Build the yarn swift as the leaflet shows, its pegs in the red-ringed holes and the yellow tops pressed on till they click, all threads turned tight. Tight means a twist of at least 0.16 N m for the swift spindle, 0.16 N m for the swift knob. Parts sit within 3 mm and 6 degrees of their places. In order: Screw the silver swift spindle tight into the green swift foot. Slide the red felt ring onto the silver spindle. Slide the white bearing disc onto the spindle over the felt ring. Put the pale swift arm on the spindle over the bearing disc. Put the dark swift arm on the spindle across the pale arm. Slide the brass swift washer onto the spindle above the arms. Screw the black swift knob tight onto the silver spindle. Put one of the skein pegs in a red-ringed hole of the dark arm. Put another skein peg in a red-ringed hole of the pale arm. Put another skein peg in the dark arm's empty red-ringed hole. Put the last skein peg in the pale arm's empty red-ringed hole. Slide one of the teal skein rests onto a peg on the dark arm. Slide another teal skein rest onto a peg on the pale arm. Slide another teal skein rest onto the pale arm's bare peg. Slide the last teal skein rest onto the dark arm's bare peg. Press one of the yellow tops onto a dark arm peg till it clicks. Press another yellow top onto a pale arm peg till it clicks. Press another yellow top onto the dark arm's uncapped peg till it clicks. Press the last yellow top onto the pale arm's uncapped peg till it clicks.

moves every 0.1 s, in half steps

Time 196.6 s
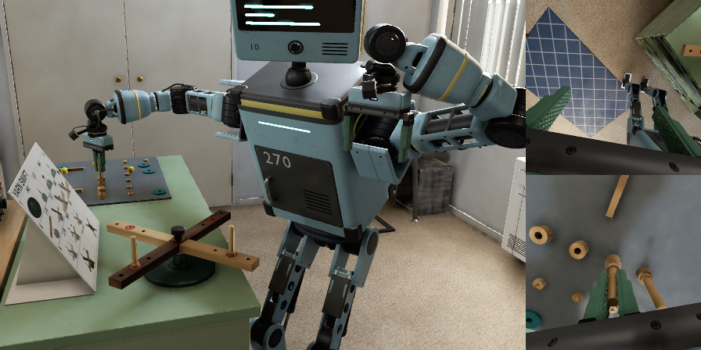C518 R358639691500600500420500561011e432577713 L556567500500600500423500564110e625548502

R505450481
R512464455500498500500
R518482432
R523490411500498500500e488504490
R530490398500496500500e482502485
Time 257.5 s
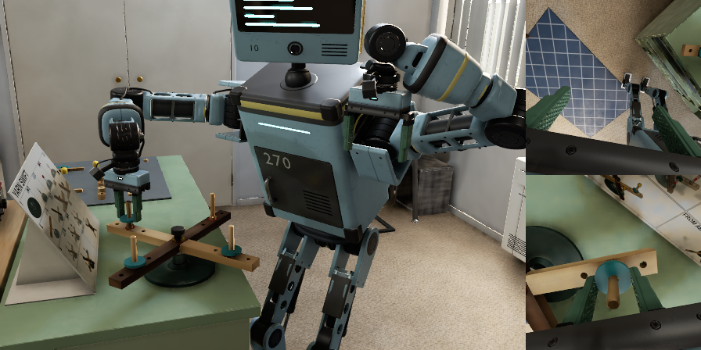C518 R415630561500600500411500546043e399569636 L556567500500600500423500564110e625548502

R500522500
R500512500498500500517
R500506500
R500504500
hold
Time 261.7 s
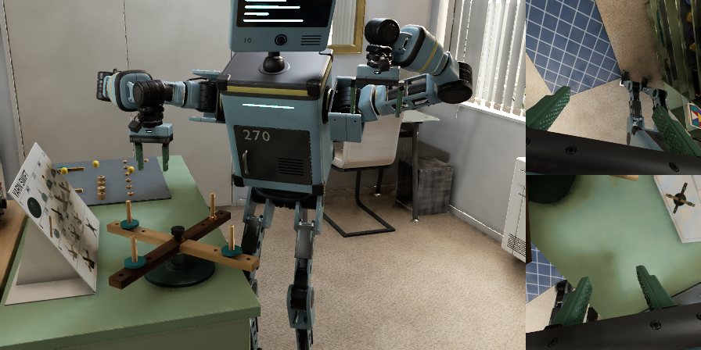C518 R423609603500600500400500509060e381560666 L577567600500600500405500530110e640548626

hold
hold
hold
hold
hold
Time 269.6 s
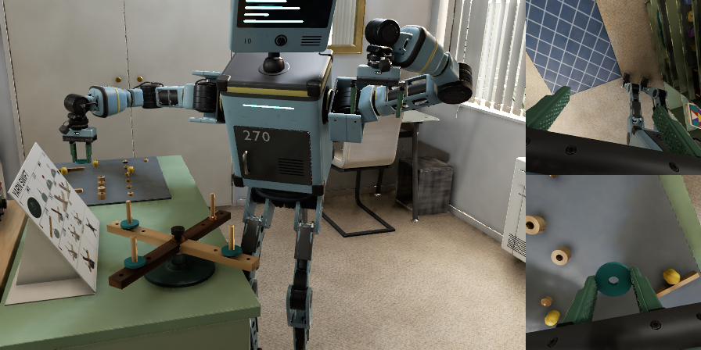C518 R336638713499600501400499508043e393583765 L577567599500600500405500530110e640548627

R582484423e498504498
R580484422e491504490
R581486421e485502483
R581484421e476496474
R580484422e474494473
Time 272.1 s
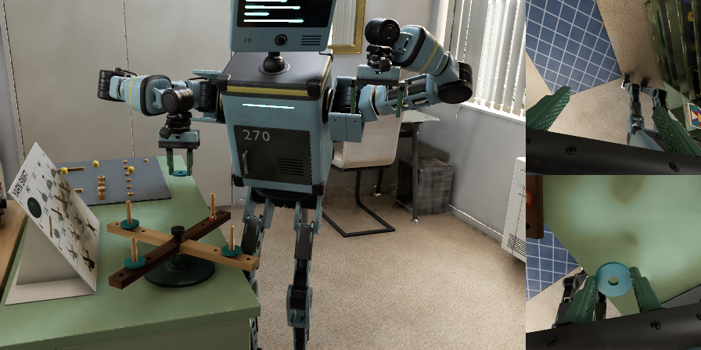C518 R441616612500600500400500508043e385558661 L577567599500600500405500530110e640548627

R578484424
R578484424
R575484430
R567486439
R551492452
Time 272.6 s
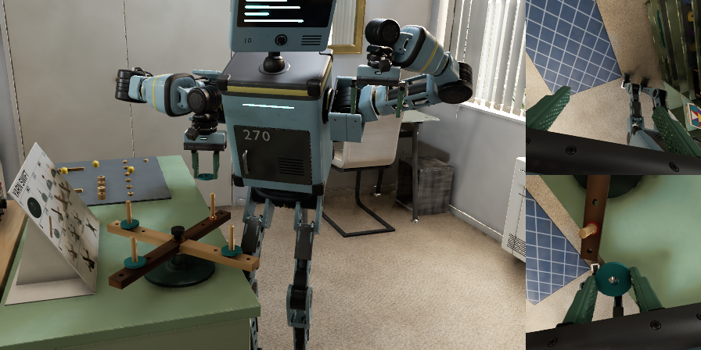C518 R461611592500600500400500508043e405555641 L577567599500600500405500530110e640548627

R534500465
R518512481
R505520493
R500516498500500500500
hold
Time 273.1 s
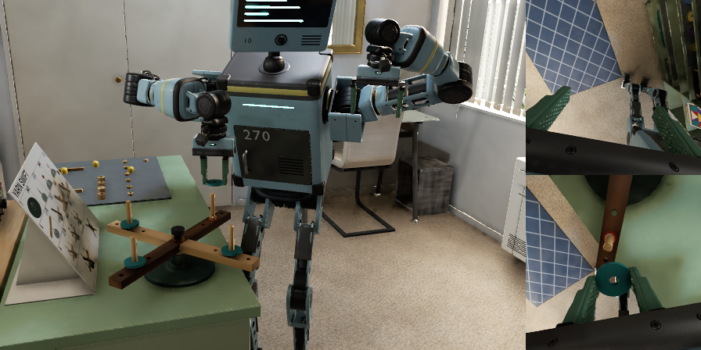C518 R468614586500600500400500508043e410557637 L577567599500600500405500530110e640548627

hold
hold
R498500487
R497500473
R495500461
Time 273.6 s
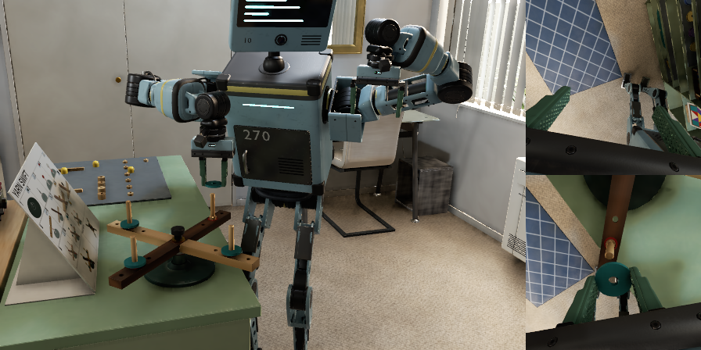C518 R468614582500600500400500508043e412557636 L577567599500600500405500530110e640548627

R495502457
R496508467
R497514481
R499512492
R500508498
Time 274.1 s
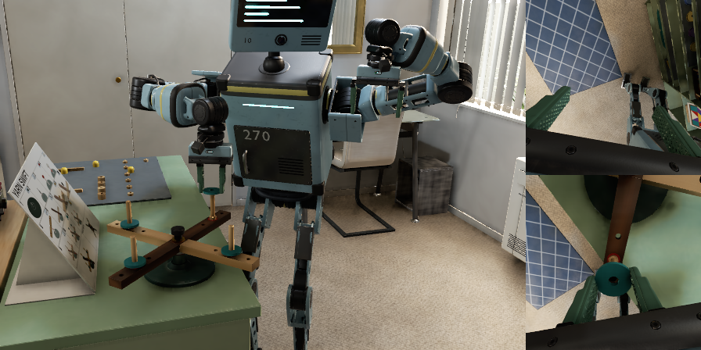C518 R467616576500600500400500508043e416560633 L577567599500600500405500530110e640548627

R502506502
R499506504
R500506502
R500508500
R500512498
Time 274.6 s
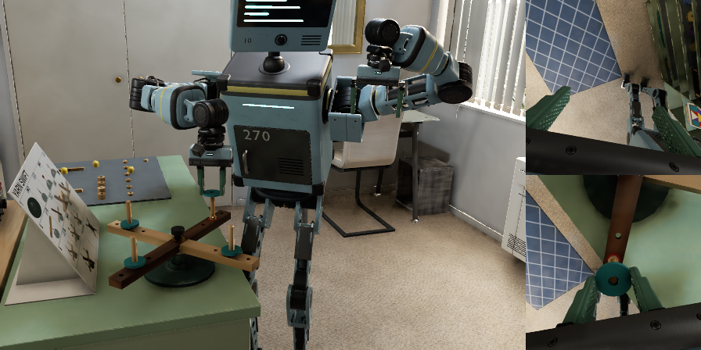C518 R467618576500600500400500508043e415560633 L577567599500600500405500530110e640548627

R500514498
R500514500
R500512500
hold
R500502500
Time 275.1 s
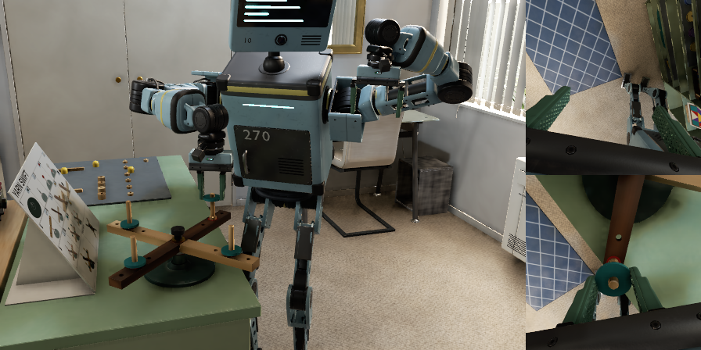C518 R467621576500600500400500508043e415562633 L577567599500600500405500530110e640548627

hold
hold
R500510500
R500524500
R500536500
R500540500e500514498
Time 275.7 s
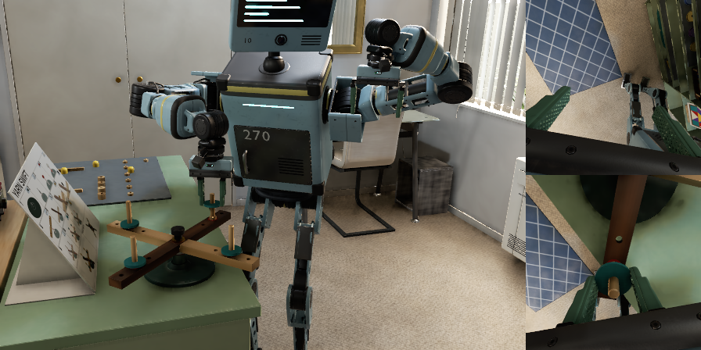C518 R467626576500600500400500508043e415564633 L577567599500600500405500530110e640548627

R500538500e500512498
R500532500
R500522502
R500512500500500500517
R500508500
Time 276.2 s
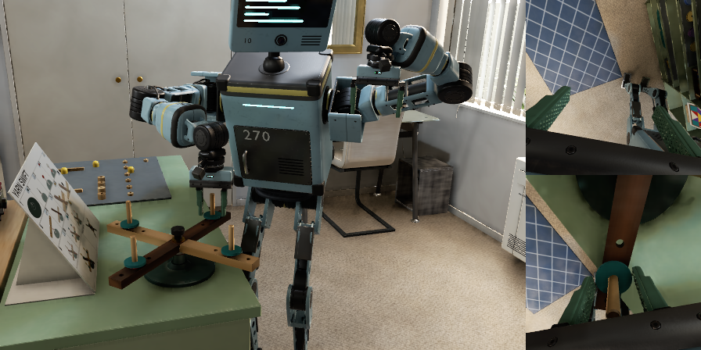C518 R467633576500600500400500508057e415567632 L577567599500600500405500530110e640548627

hold
hold
R500500500
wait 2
R500484500
R500466500
R500440500
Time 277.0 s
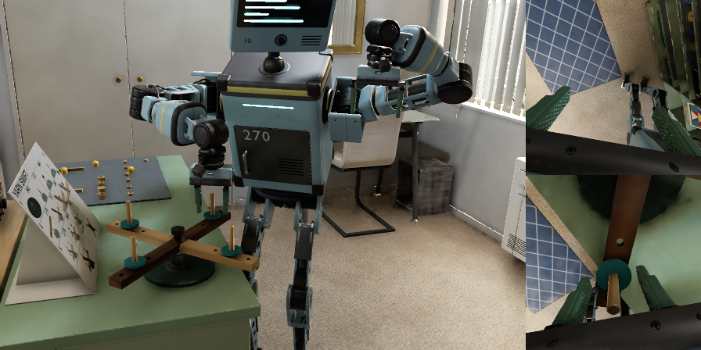C518 R467630576500600500400500508060e415566633 L577567599500600500405500530110e640548627

R500424502
R495418503
R490428510500500500477
R476458524500498500500
R461486538
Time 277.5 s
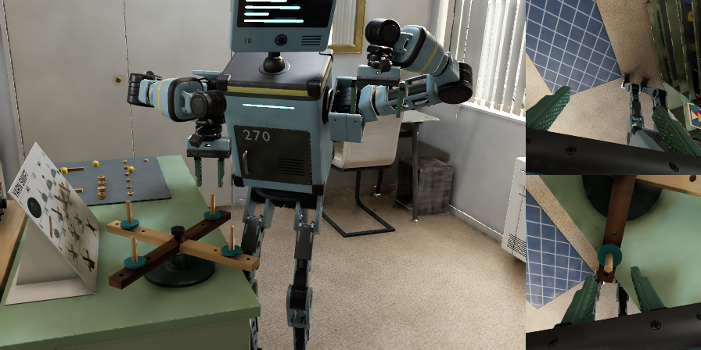C518 R464612579500600499400500508039e412557636 L577567599500600500405500530110e640548627

R442506555502496500500
R429512569
R424516576500496500500e417502569
R422516578500494500500e420500578
R422514578502494500500
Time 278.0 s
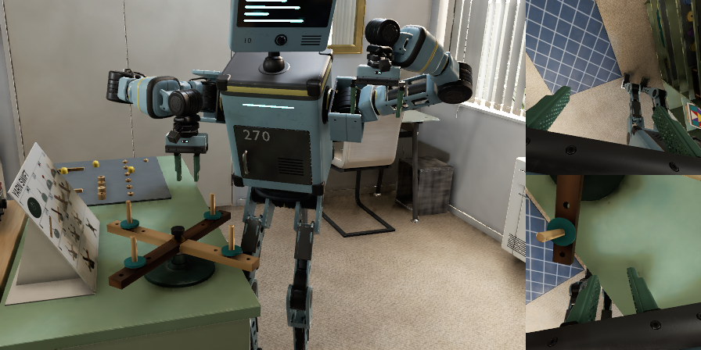C518 R446614597500600499400500504037e392557652 L577567599500600500405499530110e640548627

R422516578502496500500
R422516578502496500500
R422516578502494500500
R422516578500494500500
R422516578500496500500
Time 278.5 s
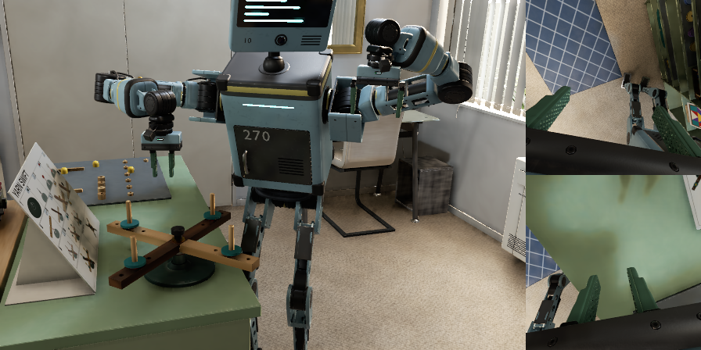C518 R425619618500600499400500499037e376563677 L577567599500600500405499530110e640548627

R422516576502496500500
R422516576502494500500
R422514576
R422514578502496500500
R422514578500494500500
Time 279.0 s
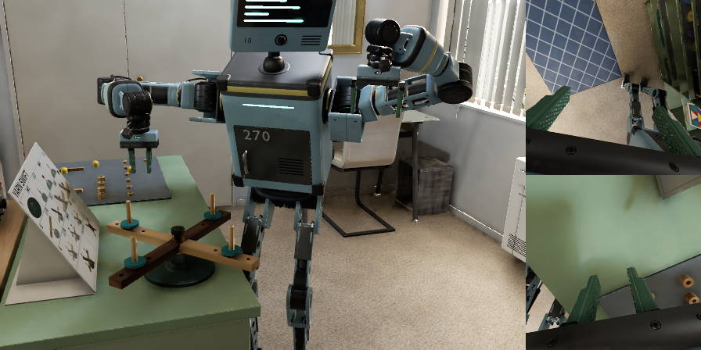C518 R405623639501600500400501495037e369570707 L577567599500600500405499530110e640548627

R422516578500494502500
R422516578502496502500
R422516576502496500500
R422514576500496500500e530528596 Le500500500
R422514578500496500500e534530587
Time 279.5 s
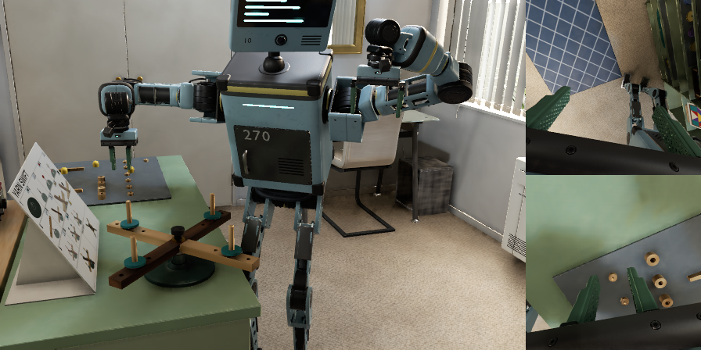C518 R384627660500600500400500490037e375577736 L577567599500600500405500530110e640548627

R422516578502494500500e539526578
R422516578e537518569
R422516576500496502500e538516561
R424516578500494502500e536514553
R424514578e531510542
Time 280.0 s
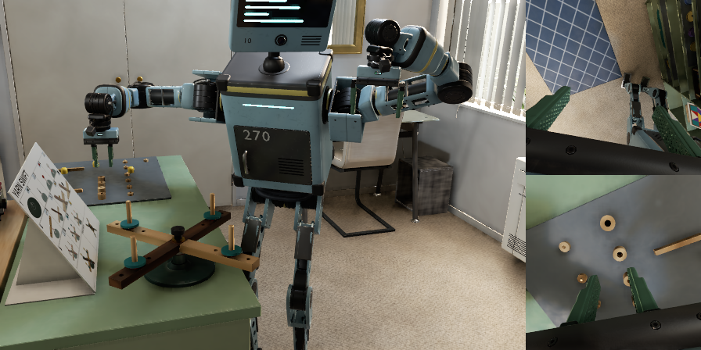C518 R365631679500600500401500486037e385582755 L577567599500600500405500530110e640548627

R422514576502496500500e526506535
R422516576502494500500e522506526
R422516576e519506521
R422514578500496502500e512502514
R422514578500494502500e510498512
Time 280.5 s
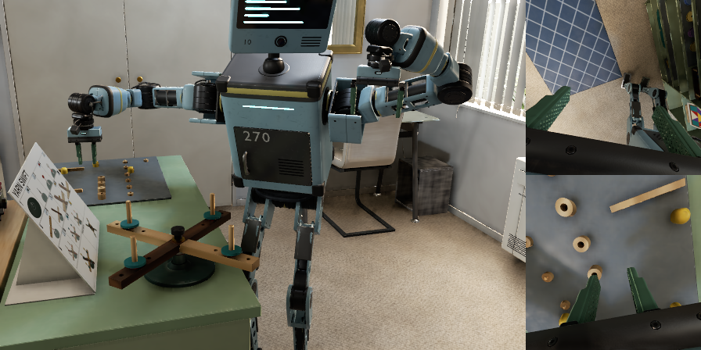C518 R342635702500600500402500481037e390584761 L577567599500600500405500530110e640548627

R422516578500494500500e502500502
R424518576502494500500e497502495
R422514574e491496490
R424514576502496502500e483492483
R427514571500494502500e481496479
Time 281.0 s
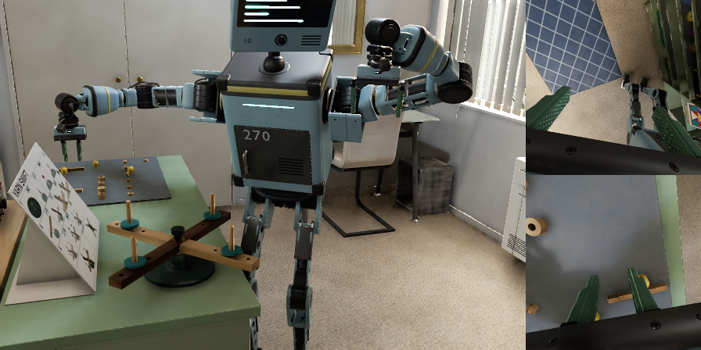C518 R322639723501600499403501477037e389583760 L577567600500600500405500530110e640548627

R432516565e478498472
R447514550502496500500e480498472
R462514534
R479518517
R491522507
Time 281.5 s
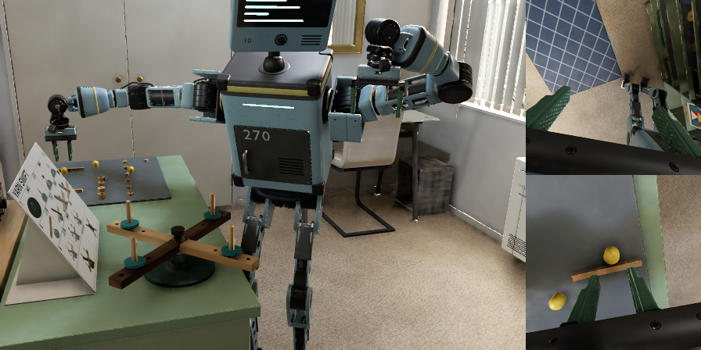C518 R310643735501600500403501474037e384583753 L577567599500600500405500530110e640548627

R498514500
R500504500500500502500
R500500500
hold
hold
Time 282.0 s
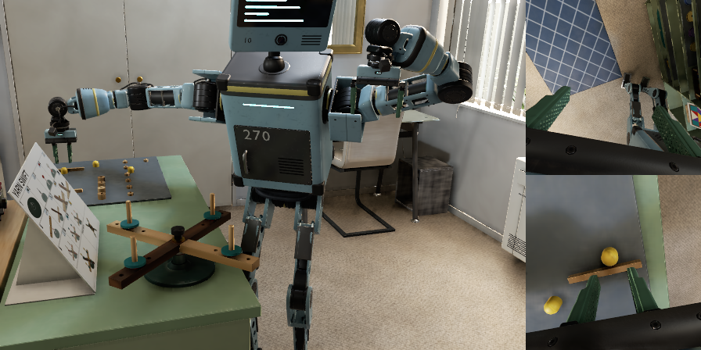C518 R309645735500600500403500474037e384583753 L577567599500600500405500530110e640548627

hold
R504506487
R509512473
R508526475
R505538483
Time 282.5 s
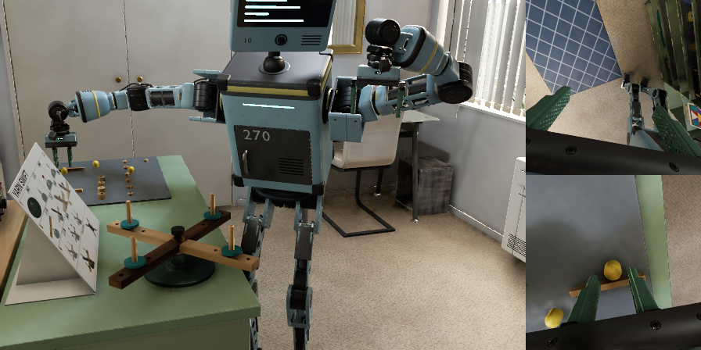C518 R311649731500600500403500474037e384583753 L577567599500600500405500530110e640548627

R501534492
R498522498500500500475e497510493
R500512500
hold
R500504500
